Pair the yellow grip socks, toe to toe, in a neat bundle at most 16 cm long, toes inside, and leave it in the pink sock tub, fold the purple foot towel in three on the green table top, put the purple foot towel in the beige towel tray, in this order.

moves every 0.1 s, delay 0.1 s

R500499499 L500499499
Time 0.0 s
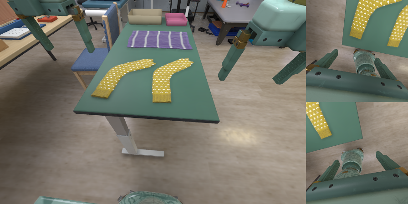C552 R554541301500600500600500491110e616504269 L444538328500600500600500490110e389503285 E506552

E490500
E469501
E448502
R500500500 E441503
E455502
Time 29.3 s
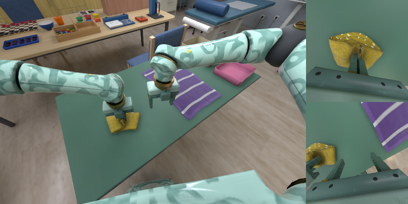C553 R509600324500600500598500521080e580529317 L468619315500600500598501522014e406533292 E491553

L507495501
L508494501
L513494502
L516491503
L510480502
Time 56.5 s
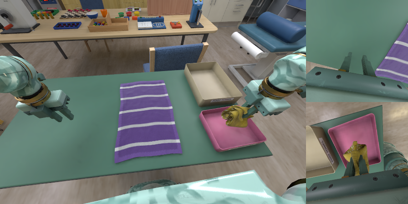C552 R588593309500600500512500401012e637535256 L417595304500600500598500521031e369524252 E491553

hold
R500503500
R501512500500502500500
R503522499
R504529499
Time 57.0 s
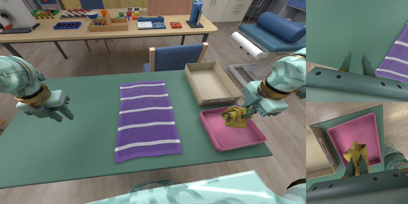C552 R588596309500600500511500401012e637535256 L417595304500600500598500521031e369524252 E491553

R505534498
R504535498
R504532499
R503526500501500500500
R501522499
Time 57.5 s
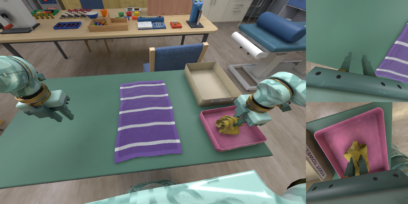C552 R590613308500600499511499401012e637536257 L417595304500600500598500521031e369524252 E491553

R500518499
R500514500500501500510 L502500499500502500500
R500507500500501500505 L508502496500508500500
R500503500500501500513 L514503494500513500500
L518503492500516500500
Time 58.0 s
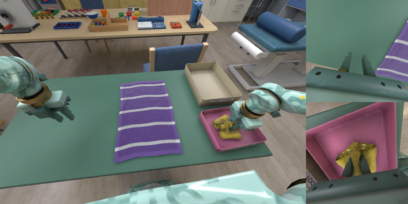C552 R590621308500600500511500401018e636537260 L419595303500600500599500514031e370524253 E491553

R500502499500500500534 L519504492500518500500
R500502499 L519504492500518500500
R501499499 L519504492500518500503
R501489499 L519504492500518500500
R500476500 L519504492500517500500
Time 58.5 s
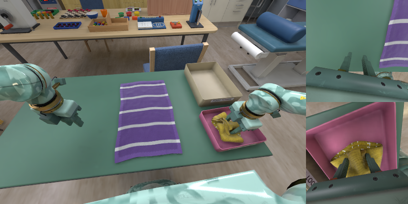C552 R590621308500600501511501401052e636537260 L428597300500600501599500484034e371525257 E491553

R500464500 L518504492500518500500
R497459499 L518504492500518500500
R490459499 L519504492500518500500
R480468501499500500500 L519504492499518500500
R465484502 L519504492499518500500
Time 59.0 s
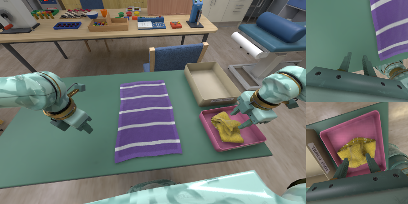C552 R588602308500600501510501401052e637535257 L439600295500600500587500450034e376526266 E491553

R452497503e488498546 L519504492500518500500
R448504503 L518504492500517500500
R449504502 L518504492500517500500
R448505500500500500500 L519504491500518500500
R449506497500500500497 L519504491500518500500
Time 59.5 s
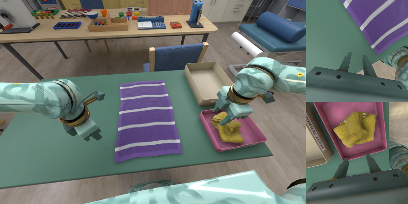C552 R563601309500600500510500401052e626535283 L449602291500600500566500425034e382528274 E491553

R449506491 L518504492500518500500
R451506484500500501494 L518504492500518500500
R453506477 L519504491500518500500
R457506471500500501495 L519504491500518500503
R463505467 L519504492500517500500
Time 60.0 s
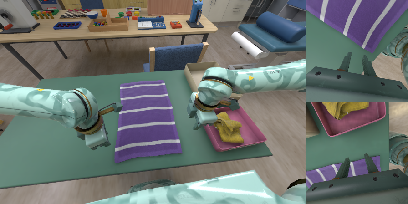C552 R537605302501600500510500401039e606539304 L459604286499600500537501407035e390531282 E491553

R469504467500500501497 L519504492499517499500
R477503474 L517503492499516499500
R485503482 L513503494500512500500
R493501491 L507501497500506500500
L502500499500502500500
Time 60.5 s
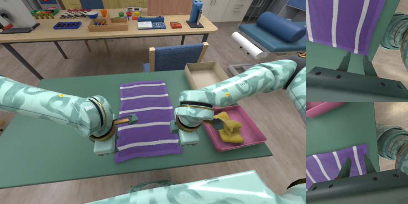C552 R525606289500600500510500401036e593544312 L467606283500600500512500401037e397533287 E491553

hold
hold
R510496503500500500503
R518493508500500500507
R515495507
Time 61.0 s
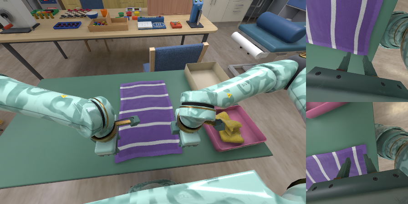C552 R528605290500600500510500401043e598542310 L468606283500600500511500401037e397533287 E491553

hold
hold
hold
hold
hold
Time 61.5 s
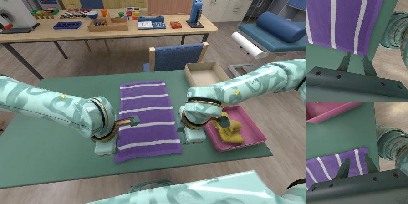C552 R529605291500600500510500401043e599542309 L468606283500600500511500401037e397533287 E491553

R506498508
R513497517
R523496526
R532495532
R540494531
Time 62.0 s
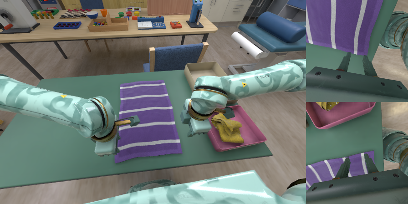C552 R536604299500600500510500401043e606539304 L468606283500600500511500401037e397533287 E491553

R546494525500500499503
R550493517
R553493509
R554494502
R553494498500500500503
